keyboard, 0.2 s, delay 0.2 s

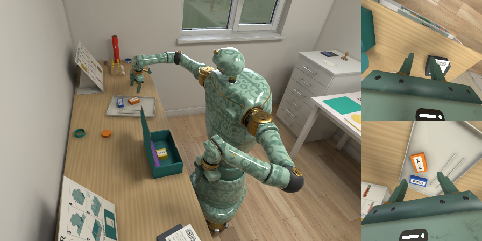R -266 835 1389, -19 98 5, 61 16 -77, 76. L 129 779 563, -15 99 -7, 44 1 -90, 40. Base. Camera 972, 4 62 78, 100 -6 0

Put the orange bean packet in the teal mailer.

R> x1
